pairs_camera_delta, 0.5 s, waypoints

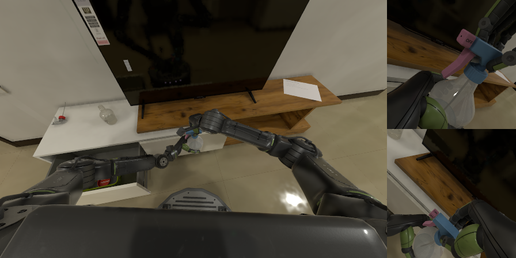R 7 14 636, 0 57 82, -36 -77 53, 13, tips 22 34 124, 21 64 126, 4 60 125, -13 60 118, -27 58 109. L 21 82 730, 94 13 32, 9 82 -57, 73, tips 11 -2 124, 21 -91 124, 4 -88 125, -13 -88 121, -27 -86 109. Base. Camera 1140, 0 -57 -82

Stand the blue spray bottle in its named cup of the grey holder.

R: position x=-1 y=+1 z=-1 rotation rx=+0.1 ry=-7.8 rz=-10.8 grip=-13 thumb thumb_x=+0 thumb_y=+19 thumb_z=-7 index index_x=-1 index_y=-17 index_z=-5 middle middle_x=+0 middle_y=-5 middle_z=-2 ring ring_x=+0 ring_y=+3 ring_z=+2 little little_x=+0 little_y=+0 little_z=+0 | L: position x=-15 y=+2 z=+0 rotation rx=+0.1 ry=-0.4 rz=-0.2 grip=+23 thumb thumb_x=+5 thumb_y=+19 thumb_z=-3 index index_x=+0 index_y=-13 index_z=+1 middle middle_x=+0 middle_y=-17 middle_z=+0 ring ring_x=+0 ring_y=-17 ring_z=+0 little little_x=+0 little_y=-17 little_z=-5 | base forward=+0 left=+0 turn_left=+0.0
